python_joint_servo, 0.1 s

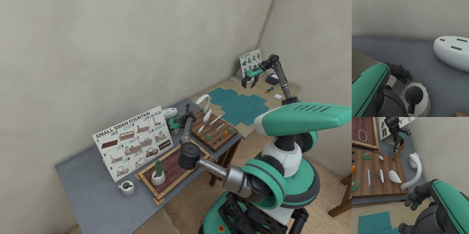R joints 81 71 -20 89 103 -108 -27, 459 -398 274, -1 0 -100, 65 76 -1, 31, tips 15 23 125, 23 69 125, 6 70 125, -10 40 66, -21 39 60. L joints 106 25 -103 81 53 -70 114, 692 82 14, 22 -26 -94, -75 -66 0, 81, tips 15 1 124, 24 -94 125, 7 -95 125, -10 -40 66, -21 -39 60. Torso joints 170. Base. Camera 83 686 889, 52 -53 -67, -68 -73 4
right.servo_j([1.413, 1.231, -0.346, 1.561, 1.793, -1.884, -0.464])
right.gripper.move(0.031)
right.move_thumb(0.015, 0.023, 0.125)
right.move_index(0.023, 0.069, 0.125)
right.move_middle(0.006, 0.070, 0.125)
right.move_ring(-0.010, 0.040, 0.066)
right.move_little(-0.021, 0.039, 0.060)
left.servo_j([1.852, 0.445, -1.792, 1.411, 0.930, -1.216, 1.995])
left.gripper.move(0.081)
left.move_thumb(0.015, 0.001, 0.124)
left.move_index(0.024, -0.094, 0.125)
left.move_middle(0.007, -0.095, 0.125)
left.move_ring(-0.010, -0.040, 0.066)
left.move_little(-0.021, -0.039, 0.060)
torso.move(0.170)
base.move(0.000, 0.000, 0.000)

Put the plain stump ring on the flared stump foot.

right.servo_j([1.412, 1.232, -0.345, 1.562, 1.794, -1.884, -0.464])
left.servo_j([1.832, 0.442, -1.797, 1.405, 0.909, -1.203, 2.007])
left.move_ring(-0.010, -0.040, 0.067)
left.move_little(-0.021, -0.040, 0.059)
